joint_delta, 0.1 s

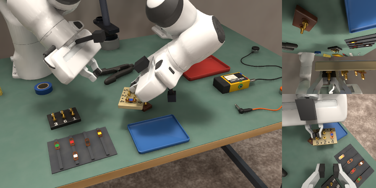R joints -60 -7 73 153 107 28 50, 498 -268 167, 47 46 -75, 70 -71 0, 16. L joints 28 49 13 84 48 61 58, 537 -166 112, -49 -59 -64, 77 -64 0, 5. Camera 1119 -487 529, -72 42 -56, 52 85 -2

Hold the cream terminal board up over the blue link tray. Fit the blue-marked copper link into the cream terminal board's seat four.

R541413441536479577547500 L489522496487537444518495
